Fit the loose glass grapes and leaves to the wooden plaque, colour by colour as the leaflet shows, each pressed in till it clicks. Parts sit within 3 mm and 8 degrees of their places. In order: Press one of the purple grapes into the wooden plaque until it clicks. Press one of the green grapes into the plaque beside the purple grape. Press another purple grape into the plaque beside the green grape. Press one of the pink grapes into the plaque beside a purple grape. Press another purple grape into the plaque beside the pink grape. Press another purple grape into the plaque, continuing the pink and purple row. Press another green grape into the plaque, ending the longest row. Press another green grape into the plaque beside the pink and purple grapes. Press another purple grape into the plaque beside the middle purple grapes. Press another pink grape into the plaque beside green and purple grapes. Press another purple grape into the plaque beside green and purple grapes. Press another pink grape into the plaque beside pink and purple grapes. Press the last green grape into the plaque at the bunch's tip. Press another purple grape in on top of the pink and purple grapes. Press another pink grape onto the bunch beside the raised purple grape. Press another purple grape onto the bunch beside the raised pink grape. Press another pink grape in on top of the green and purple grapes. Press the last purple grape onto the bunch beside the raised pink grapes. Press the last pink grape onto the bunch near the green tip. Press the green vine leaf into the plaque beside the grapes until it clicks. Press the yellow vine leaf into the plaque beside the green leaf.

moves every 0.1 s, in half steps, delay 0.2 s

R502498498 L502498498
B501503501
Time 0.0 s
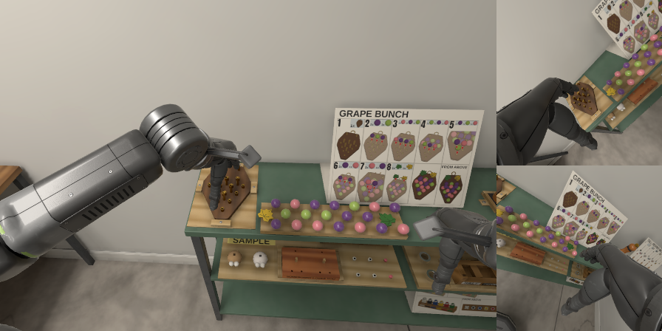C544 R580617313500600500529500596096t515488623i521606624m504606625r487607622l472604602e645582256 L487611350500600500471500404097t515512623i521394624m504394625r487393622l472396602e422574274

B503509503
B507518505
B511528508
B514537511
B516545514
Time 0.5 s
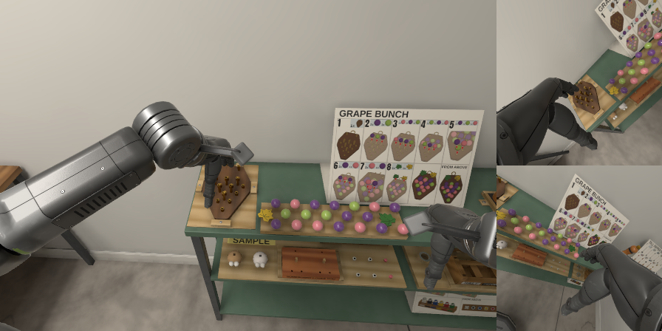C544 R576617315499600500528500596096t515488623i521606624m504606625r487607622l472604602e641582259 L483610352500600500472500404097t515512623i521394624m504394625r487393622l472396602e418574276

B518551515
B520557517
B521561518
B522564519
B523565520
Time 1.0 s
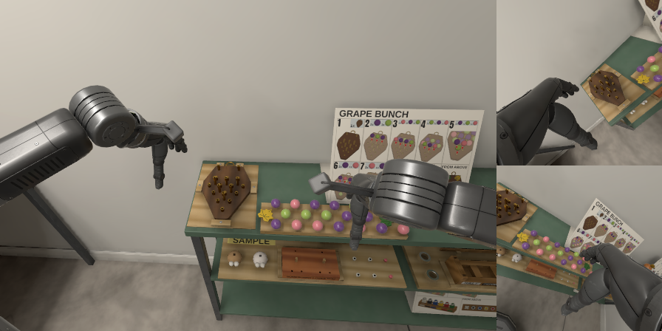C544 R548617334500600500523500597096t515488623i521606624m504606625r487607622l472604602e618582280 L453611365500600500477500403097t515512623i521394624m504394625r487393622l472396602e395574285

B523564520
B522562519
B521560518
B520555516
B518550515
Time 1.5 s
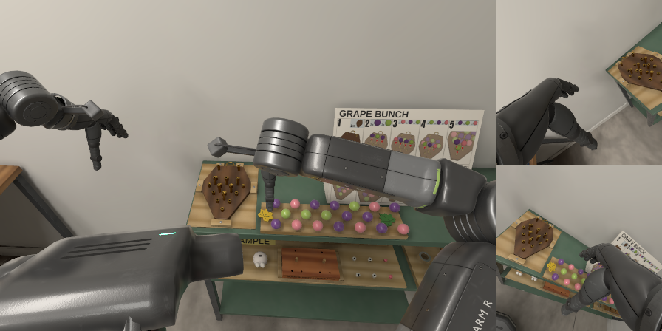C544 R510617356500600499516501599096t515488623i521606624m504606625r487607622l472604602e584582306 L412611380501600500484500401097t515512623i521394624m504394625r487393622l472396602e361574296

B515543513
B512534510
B509525507
B506515505
L507494495 B503507502
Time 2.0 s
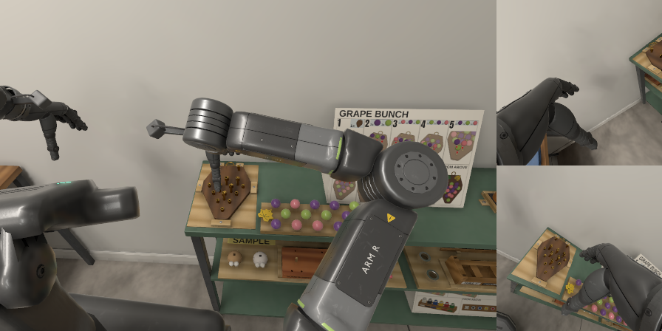C544 R483617369500600499511501599096t515488623i521606624m504606625r487607622l472604602e559582323 L385611389501600500489500401097t515512623i521394624m504394625r487393622l472396602e336574302

hold
hold
hold
hold
L498498500 E498500
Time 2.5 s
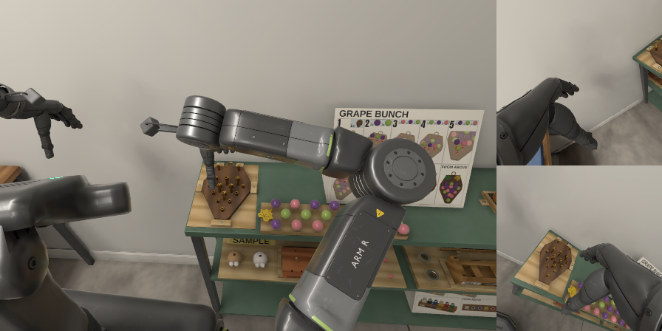C544 R481617370500600500511500599096t515488623i521606624m504606625r487607622l472604602e555582326 L383610389500600500489500401097t515512623i521394624m504394625r487393622l472396602e332573303

R502498498 E483502
L505496497 E455505
E420509
E389513
E370515
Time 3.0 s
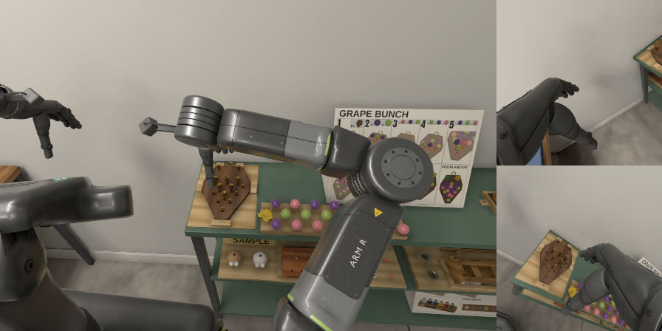C544 R480617370500600500511500599096t515488623i521606624m504606625r487607622l472604602e554582327 L382611389501600500489500401097t515512623i521394624m504394625r487393622l472396602e332574303

E364516
E376514
E401511
E437507
hold
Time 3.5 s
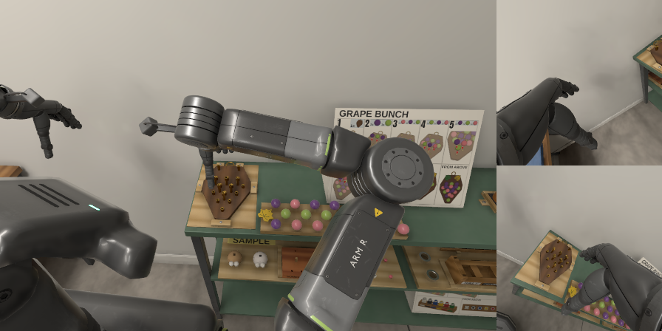C544 R480617370500600500511500599096t515488623i521606624m504606625r487607622l472604602e554582327 L382611389500600500489500401097t515512623i521394624m504394625r487393622l472396602e332574303

hold
hold
hold
hold
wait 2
Ri499500500m500495500r500499500
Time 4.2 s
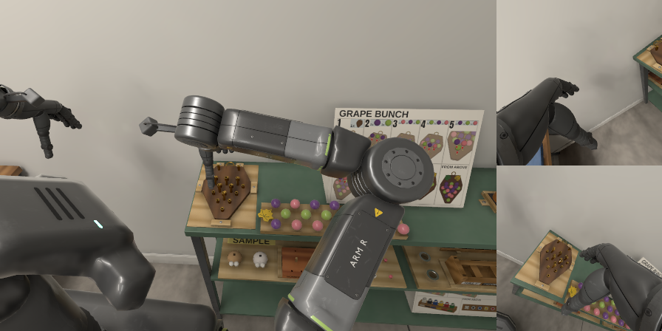C544 R480617370500600500511500599096t515488623i521606624m504606625r487607622l472604602e554582327 L382611389500600500489500401097t515512623i521394624m504394625r487393622l472396602e332574303

Ri497500500m500471496r500482501l500495503
Ri495500500m501447477r501452490l503467506
Ri495500500m502448460r502438461l507440489
Rm502469456r502456449l507443460
Rm501489472l502471455
Rr501498481
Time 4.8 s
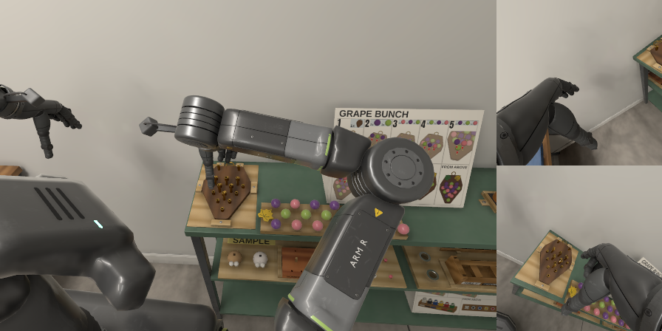C544 R480617370500600500511500599074t515488623i516605624m505549594r489547597l477555601e554582327 L382611389500600500489500401097t515512623i521394624m504394625r487393622l472396602e332574303

Rm500499496l500501489
Rr500500495l501500495
Rr500500498l501500497
hold
hold
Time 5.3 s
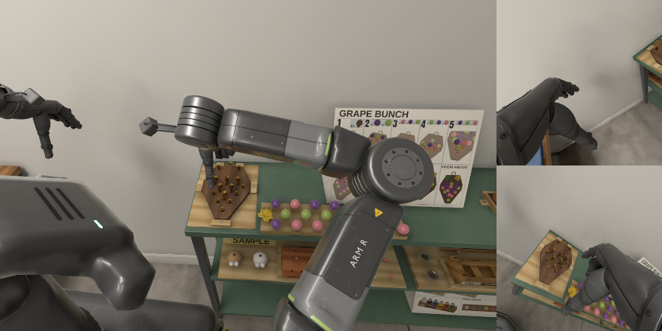C544 R480617370500600500511500599072t515488623i515605624m506543574r490540567l478539560e554582327 L382611389500600500489500401097t515512623i521394624m504394625r487393622l472396602e332574303

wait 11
R499500496498502504500
R496502493495504507500
R494506490494508511500e503498497
R491510487489510515500e505498496
R490512482486514520500e505496493
R486512478483518526500e506496492
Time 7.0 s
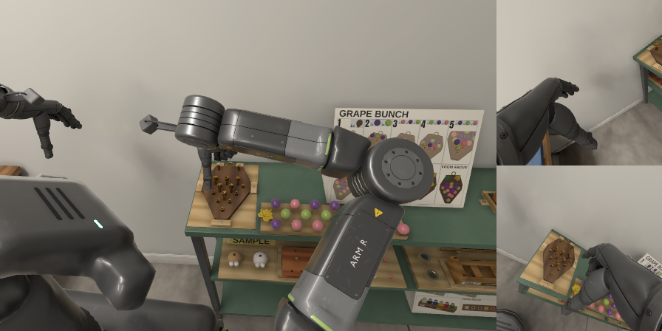C544 R479618369495600496514504599071t515488623i515605624m506543574r490540566l479539560e554582327 L382611389500600500489500401097t515512623i521394624m504394625r487393622l472396602e332574303

R482512476478524530500e508494491
R478512471473528534500e509498492
R477510470470532536500e509500492
R473508465466538540500e511500491
R470504465460544543500e511496488
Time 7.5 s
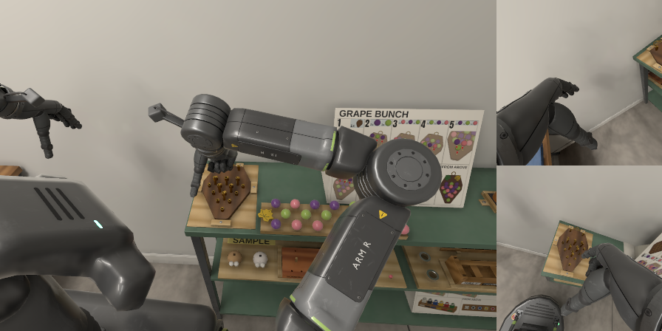C544 R473621363470594482529527592071t515488623i515605624m506543574r490540566l479539560e556581325 L382611389500600500489500401097t515512623i521394624m504394625r487393622l472396602e332574303

R469500464453550543500e511496488
R468492467449556545500e511498488
R467486468444562546500e512498487
R467478471439568545500e514498485
R465470475430572545500e515496484
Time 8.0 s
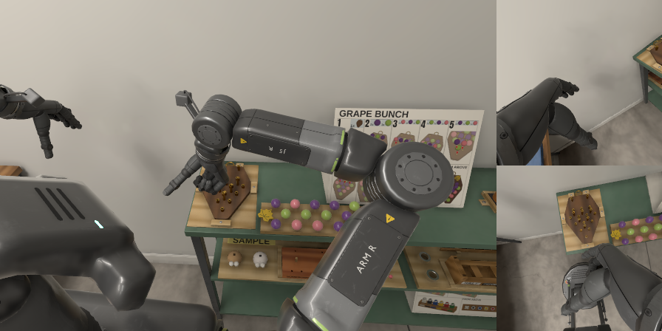C544 R464621355430566474543569558071t515488623i515605624m506543574r490540566l479539560e558580322 L382611389500600500489500401097t515512623i521394624m504394625r487393622l472396602e332574303

R463460482423576548500e517498483
R464448492417578551500e517500483
R466434503408580553500e520504483
R469420516402580558500e520506483
R475408532403578563500e521506482
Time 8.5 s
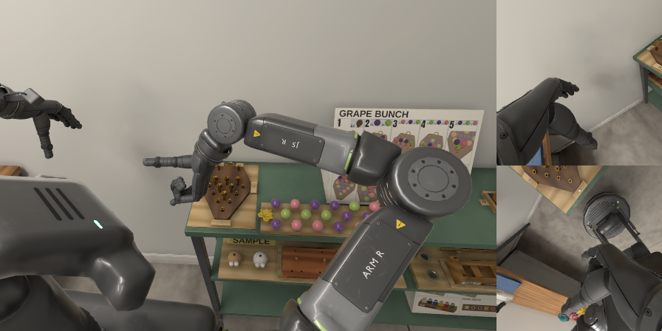C544 R453610352403522502521596480071t515488623i515605624m506543574r490540566l479539560e562579318 L382611389500600500489500401097t515512623i521394624m504394625r487393622l472396602e332574303

R487400549407576567500e523508480
R499394567410574573500e522512483
R518402579415572573500e521514484
R538416589420570569500e519514486
R556434592424568565500e519516486
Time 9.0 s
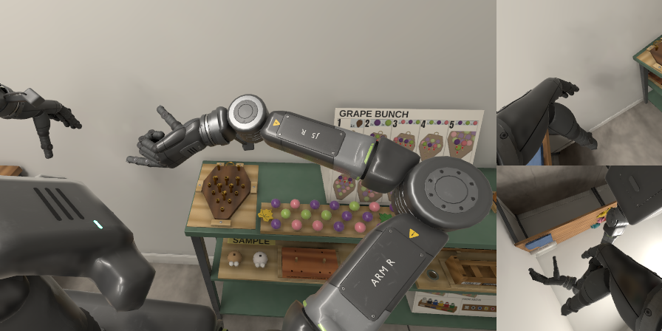C544 R450586365419495559445543428071t515488623i515605624m506543574r490540566l479539560e566580314 L382610389500600500489500401097t515512623i521394624m504394625r487393622l472396602e332574303

R571452594426568564500e518516487
R584478588428568560500
R593500580427566556500
R599524568425564551500e516516488
R600544551424562547500e515512487
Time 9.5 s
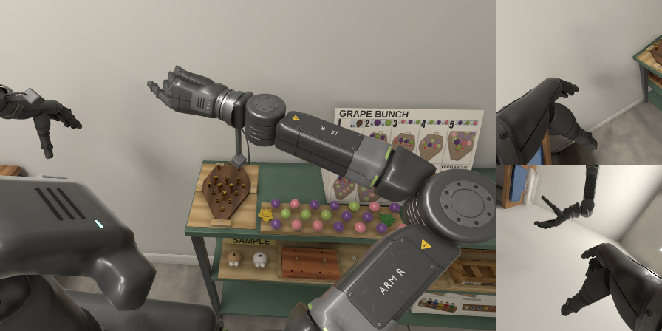C544 R467575389464515592411465471071t515488623i515605624m506543574r490540566l479539560e570583310 L382611389500600500489500401097t515512623i521394624m504394625r487393622l472396602e332574303

R598562534425560541500e515514487
R595574515426560537500e512510487
R588582498427556532500e511508488
R580582479429552528500e511508488
R569582464430548523500
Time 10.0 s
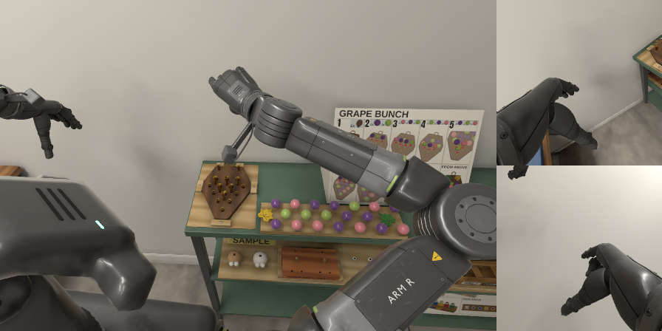C544 R491591398495564576435440546071t515488623i515605624m506543574r490540566l479539560e574586307 L382611389500600500489500401097t515512623i521394624m504394625r487393622l472396602e332574303

R562582452435546519500
R555574442438542514500
R549568434440538510500
R542558429443534507500e506508495
R533550429447530506500
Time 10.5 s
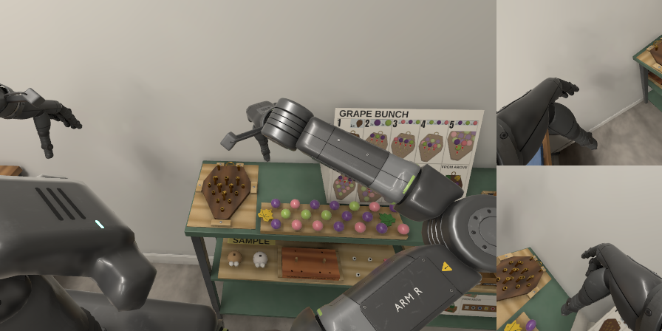C544 R507612386501595531471471591071t515488623i515605624m506543574r490540566l479539560e577588304 L382611389500600500489500401097t515512623i521394624m504394625r487393622l472396602e332574303

R531542428453526504500
R525532434459522501500
R523524438462520499500
R518518445465516499500
R515512453472512498500
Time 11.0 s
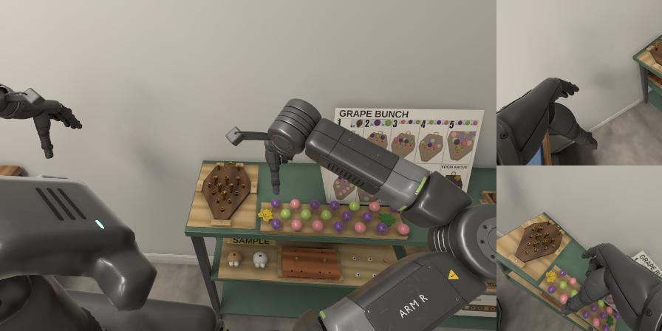C544 R515624368499600490495510599071t515488623i515605624m506543574r490540566l479539560e579589301 L382610389500600500489500401097t515512623i521394624m504394625r487393622l472396602e332574303

R513508463477510498500
R509506471483506499500
R506504482489504499500
R504502489
hold
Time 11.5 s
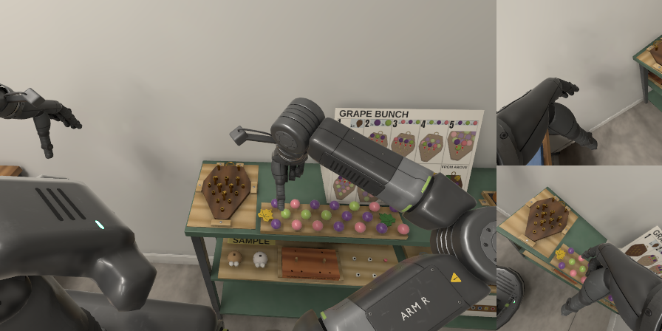C544 R518627357498596470504530595071t515488623i515605624m506543574r490540566l479539560e579589300 L382610389500600500489500401097t515512623i521394624m504394625r487393622l472396602e332574303

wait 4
R499496498
hold
hold
R502498499
hold
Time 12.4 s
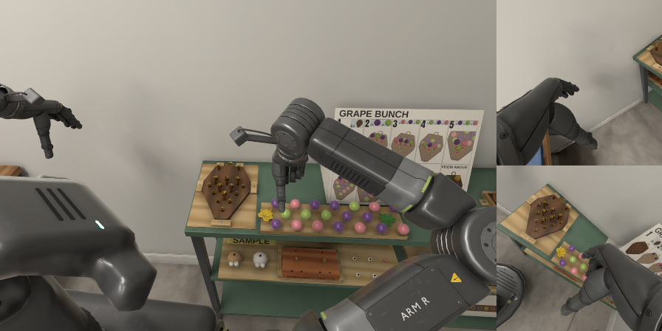C544 R518627357499595469504531595071t515488623i515605624m506543574r490540566l479539560e579589300 L382610389500600500489500401097t515512623i521394624m504394625r487393622l472396602e332574303

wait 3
R500500500i500498501
R501506507t500506502i500488502
R502516517t500511501i500483501
R502524527t500511501
R503532537t500511500i500490500
R504538544t500511500i500489500
R504542550t500512500i500487500
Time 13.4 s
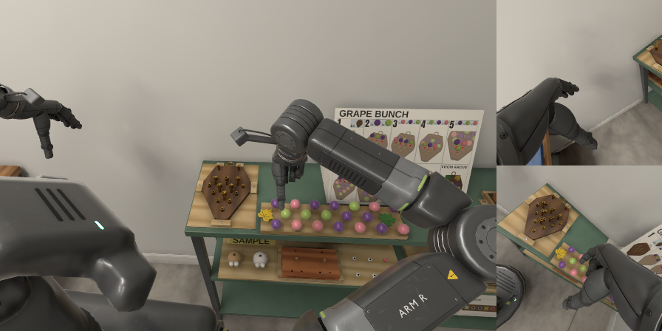C544 R518629360499595469504531595053t515498625i515589625m506543574r490540566l479539560e579590302 L382610389500600500489500401097t515512623i521394624m504394625r487393622l472396602e332574303

R502546551t500511500i500489500
R502546551t500510500i500495500
R502546551t500510500i500497500
R504546550t500508499i501490498m500500499r500500499l500500499
R504548547t500499500i500499500m500501500r500501500l501500500
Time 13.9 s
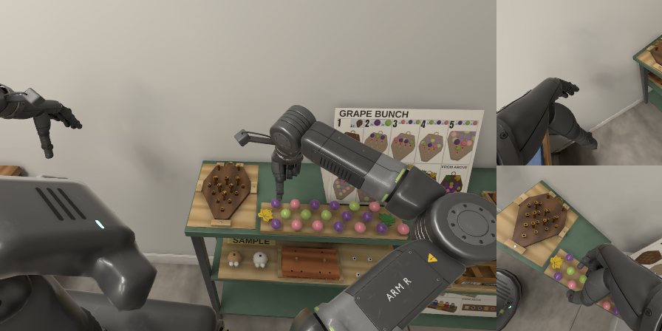C544 R519640372499595469504531595030t515514625i515574625m506543574r490540566l479539560e576594309 L382610389500600500489500401097t515512623i521394624m504394625r487393622l472396602e332574303

R504550544t500501500r500501500l501500500
R503554540l500500501
R503556531
R500552521
R501544513r500499500
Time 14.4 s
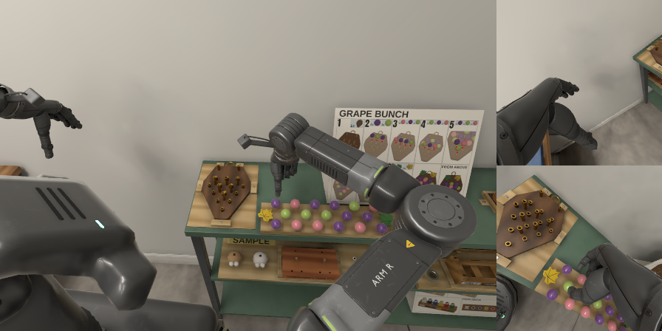C544 R520653384499595469504531595023t515520624i515573625m506544574r490541566l479539560e572599316 L382611389500600500489500401097t515512623i521394624m504394625r487393622l472396602e332574303

R501532504e500508503
R503522500
R502510499
hold
hold
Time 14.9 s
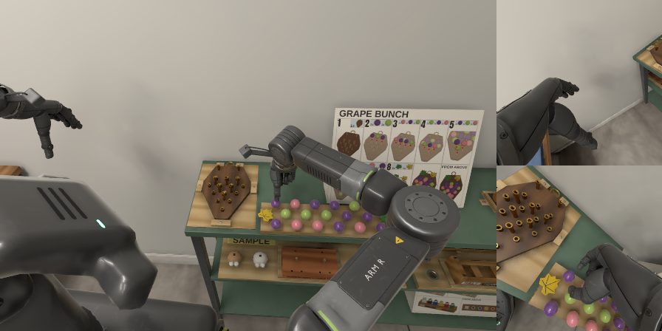C544 R520663387499595469504531595023t515521624i515573625m506544574r490540566l479539560e571602319 L382611389500600500489500401097t515512623i521394624m504394625r487393622l472396602e332574303

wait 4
R500496497
hold
hold
R500498497
hold
R500502497
R502520496
R500540494
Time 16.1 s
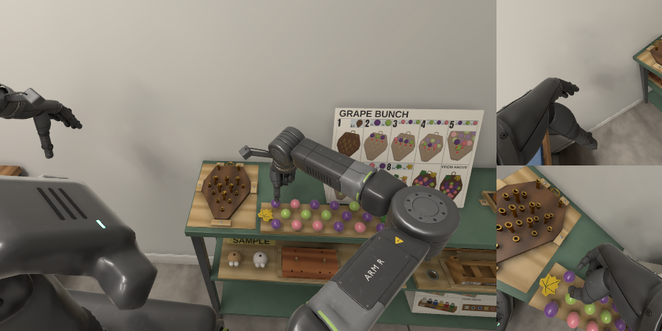C544 R520663387499595469504531595023t515521624i515573625m506544574r490540566l479539560e571603319 L382611389500600500489500401097t515512623i521394624m504394625r487393622l472396602e332574303

R500546494
R500536497t500503500i500498500
R500520497t500509500i500492500
R500508497t500503500i500495500
Rt500506499i500494499m500500498r500501498l500500498
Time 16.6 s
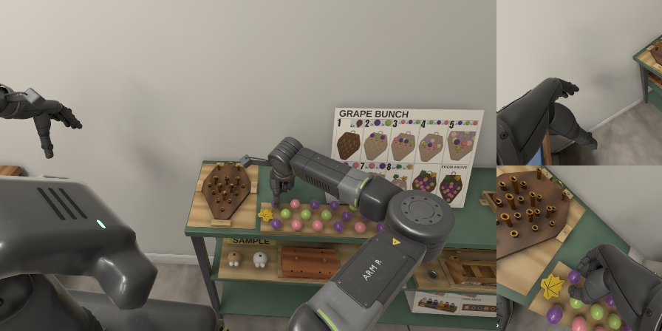C544 R520671387499595469504531595022t515521624i515573625m506544574r490540566l479539560e572606319 L382611389500600500489500401097t515512623i521394624m504394625r487393622l472396602e332574303

Rt500505499i500495499m500500497r500500497l501500497
Rt500507499i500495499m500500497r500500497
Rm500500497r500500497l501500497
Ri501495499m500500497r500500497
R502492499m500500497l500500498
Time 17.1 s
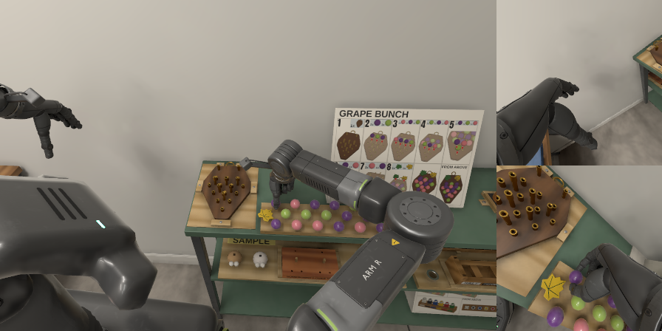C544 R520673387499595469504531595014t515526624i515568625m506544571r490540564l479539557e572607319 L382611389500600500489500401097t515512623i521394624m504394625r487393622l472396602e332574303

R502482499m500500497r500501498l500501498
R500472500
R496464501
R485458505r499501499e490476506
R469450513
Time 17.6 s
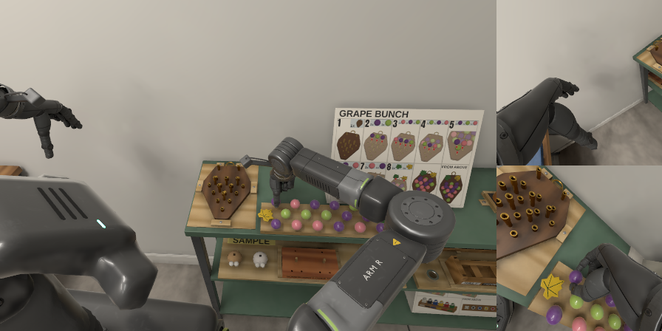C544 R520670387499595469504531595014t515527625i516568625m506544567r490541560l479540554e572606319 L382611389500600500489500401097t515512623i521394624m504394625r487393622l472396602e332574303

R445448529
R423458543
R404470554
R398484559500502500500e409486569
R395494562
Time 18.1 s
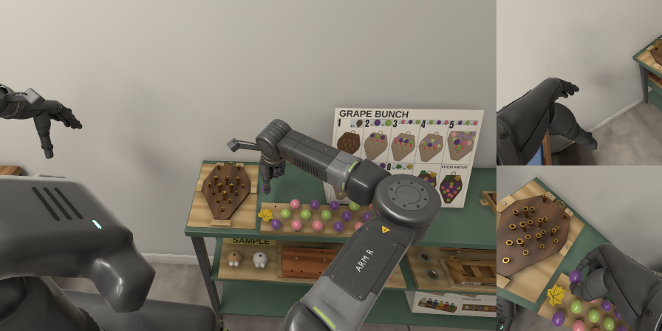C544 R510660392499595469504531595014t515527624i516568625m506544567r490541559l479540554e564601326 L382611389500600500489500401097t515512623i521394624m504394625r487393622l472396602e332573303

R396496561
R396496561
R399500558
R416506549e395510535
R439512537
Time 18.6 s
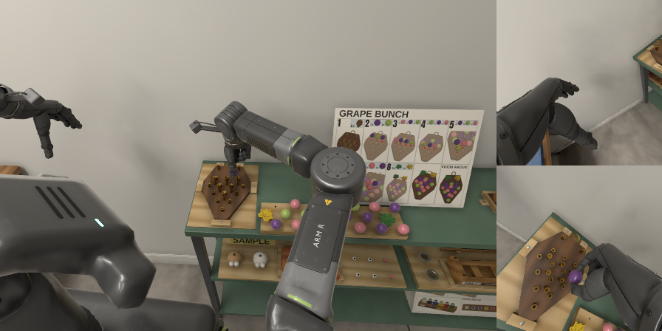C544 R484658408498595468505532595014t515527624i516568625m506544567r490541559l479540554e539600342 L382611389500600500489500401097t515512623i521394624m504394625r487393622l472396602e332574303

R469512522
R488508508
hold
hold
hold
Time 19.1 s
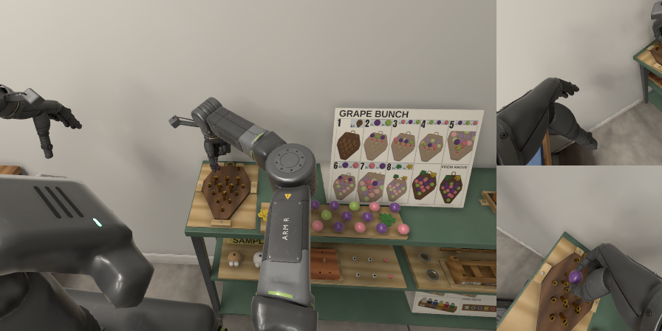C544 R470660416499595469505531595014t515527624i516568625m506544567r490541559l479540554e522603347 L382611389500600500489500401097t515512623i521394624m504394625r487393622l472396602e332574303

R502510499
R504524499
R504532499500502500500
R503528497
R500520497t501506499
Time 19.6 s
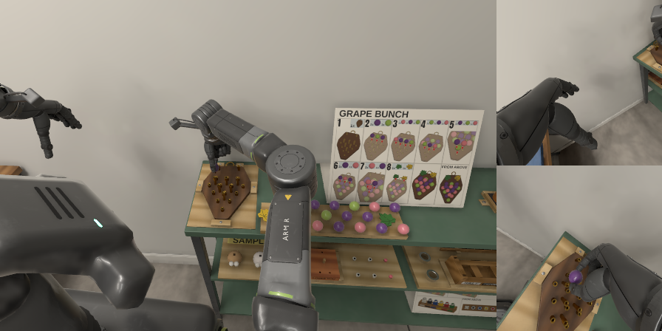C544 R470663416498595469505531595014t515527624i516568625m506544567r490541559l479540554e522604347 L382611389500600500489500401097t515512623i521394624m504394625r487393622l472396602e332574303

R500514497
R502506499
hold
hold
hold
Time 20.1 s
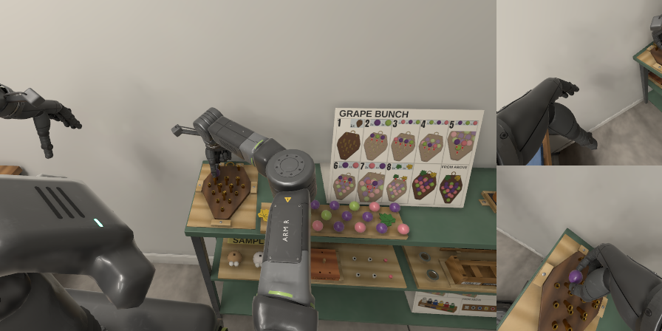C544 R471668416498595469506531595014t515527625i516568625m506544567r490541559l479540554e523607348 L382611389500600500489500401097t515512623i521394624m504394625r487393622l472396602e332574303

hold
Rt501503499i500497499
Rt500501500i500500501
Rt500499500i500501500
R502498496t500498500i500501500
Rt500497500i500502499
Rt500497500i500503500
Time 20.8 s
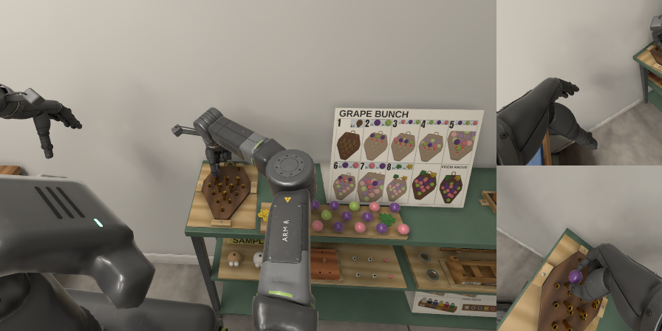C544 R471668416498595469506531595016t516526625i515569626m506544567r490541559l479540554e523607348 L382611389500600500489500401097t515512623i521394624m504394625r487393622l472396602e332574303

R502498499t500497500
Rt500497500i500501500m500500503r500500502l500500502
R502494499t500498500m500499505r500500503l500498503
R501484502503500500500t500499500m500500506r500500503
R501476504508500501500m500500504r500500502l501499503
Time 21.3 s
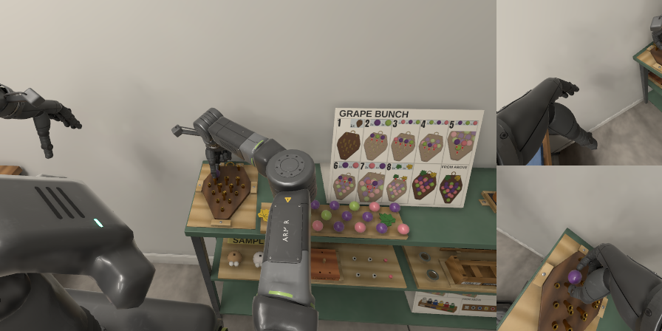C544 R471668416498595469506531595021t515522625i515572625m506544568r490541560l478540555e523607348 L382611389500600500489500401097t515512623i521394624m504394625r487393622l472396602e332574303

R501474502513500499500r500500502
R502480496517500498500t500507500i500495500m500500502r500499503l501500502
R503486492523500499500t500512500i500489500r500499503
R502492490524500500500t500512500i500488500l500500501e531480489
R502498490518500500500t500504499i500496499
